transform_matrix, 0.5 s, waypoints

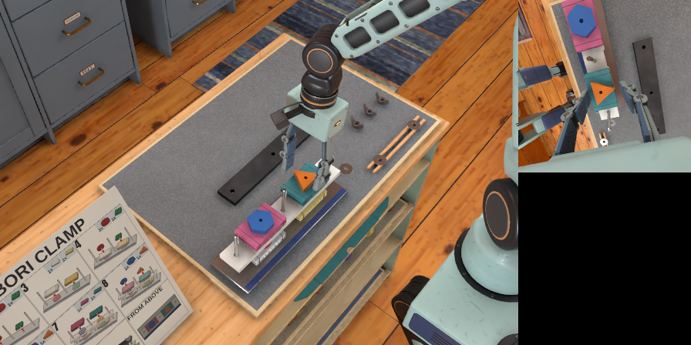R 417 33 132, 0 12 -99, 100 1 0, 64. Base. Camera -1 648 1064, 40 -47 -79, -75 -66 0
matrix: -0.010 1.000 -0.003 0.417 0.992 0.010 0.124 0.033 0.124 -0.002 -0.992 0.132; gripper: 0.064
base: 0.000 0.000 0.000

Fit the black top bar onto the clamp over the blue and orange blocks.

matrix: -0.011 1.000 0.003 0.494 0.999 0.010 0.047 -0.004 0.047 0.003 -0.999 0.165
